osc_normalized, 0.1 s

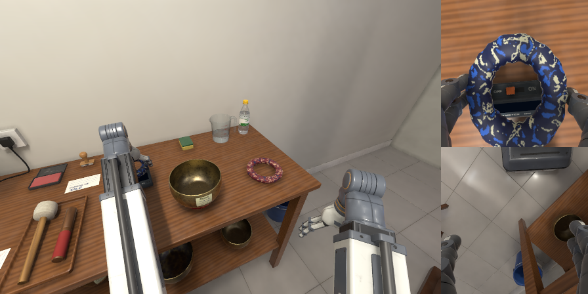R 441 -170 36, 0 0 -100, 0 100 0, 126, tips 0 -75 146, 12 74 147, -12 74 147. L 442 584 93, 32 30 -90, 63 -78 -4, 109, tips 0 67 145, 12 -58 147, -12 -60 148. Camera 43 33 594, 76 30 -57, 37 -93 0

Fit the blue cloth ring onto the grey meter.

[0.000, 0.000, 0.000, 0.000, 0.000, 0.000, -1.00, 0.000, 0.000, 0.000, 0.000, 0.000, 0.000, 0.000, 0.000, 0.000, -0.005, -0.001, -0.023, 0.000, 0.000, 0.000, -0.48, 0.000, 0.000, 0.000, 0.000, 0.000, 0.000, 0.000, 0.000, 0.000]
